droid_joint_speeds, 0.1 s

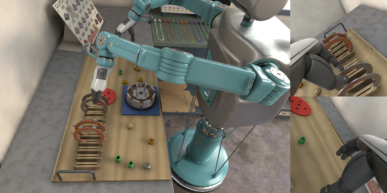R joints 97 66 -86 111 76 -58 23, 535 -271 971, 0 0 -100, 91 42 0, 79, tips 15 0 124, 24 94 125, 6 94 125. L joints 111 0 -115 53 83 -100 142, 633 137 971, 19 0 -98, 0 -100 0, 4, tips 15 -33 124, 16 -61 126, 6 -43 74. Torso joints 262. Base. Camera 508 676 1552, -8 -69 -72, -100 4 8

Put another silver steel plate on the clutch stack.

[0.00, 0.00, 0.00, 0.00, 0.00, 0.00, 0.00, 0.18, 0.000, 0.000, 0.000, 0.000, 0.000, 0.000, 0.000, 0.000, 0.000, 0.00, 0.00, 0.00, 0.00, 0.00, 0.00, 0.00, 0.96, 0.001, -0.011, 0.000, 0.000, 0.020, 0.000, 0.000, 0.000, 0.000, 0.000, 0.000, 0.000, 0.00]
